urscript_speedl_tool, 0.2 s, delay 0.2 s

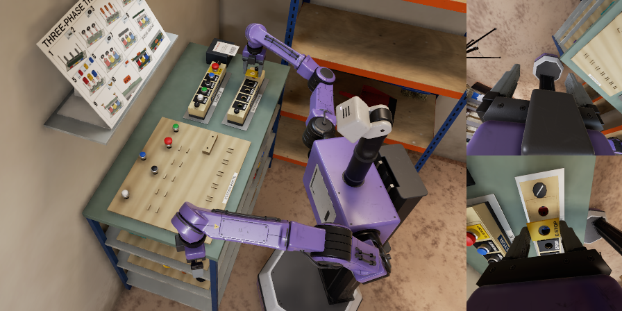R 122 1277 1409, 0 100 -1, 95 0 -30, 59. L -76 1077 443, 0 100 0, -18 0 98, 94. Base. Camera 1397, 2 81 59, 100 -3 0

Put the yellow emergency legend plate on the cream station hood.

speedl(in_tool([0.010, 0.002, 0.016, 0.00, 0.00, 0.00]), a=5) # right
rq_move(121) # right
speedl(in_tool([0.000, 0.000, 0.000, 0.00, 0.00, 0.00]), a=5) # left
rq_move(0) # left
set_base([0.000, 0.000, 0.00])
